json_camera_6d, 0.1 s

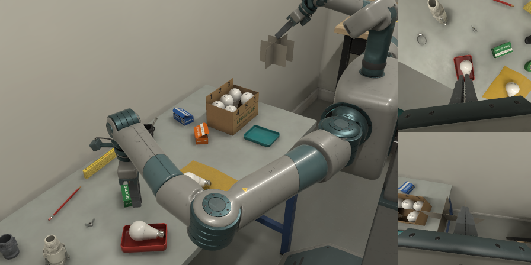R 351 -430 1843, -48 43 77, 60 -47 64, 0. L -176 194 1182, 4 82 57, -3 -57 82, 5. Base. Camera 993, -3 -82 -57
{"right": {"position": [0.351, -0.430, 1.843], "rotation": [-0.636, -0.771, 0.028, 0.602, -0.474, 0.643], "gripper": 0.000}, "left": {"position": [-0.176, 0.194, 1.182], "rotation": [-0.999, 0.046, 0.000, -0.026, -0.569, 0.822], "gripper": 0.005}, "base": [0.000, 0.000, 0.000]}

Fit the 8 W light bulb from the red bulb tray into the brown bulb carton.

{"right": {"position": [0.351, -0.430, 1.843], "rotation": [-0.636, -0.771, 0.028, 0.602, -0.473, 0.643], "gripper": 0.000}, "left": {"position": [-0.176, 0.195, 1.183], "rotation": [-0.999, 0.047, 0.001, -0.026, -0.568, 0.822], "gripper": 0.002}, "base": [0.000, 0.000, 0.000]}
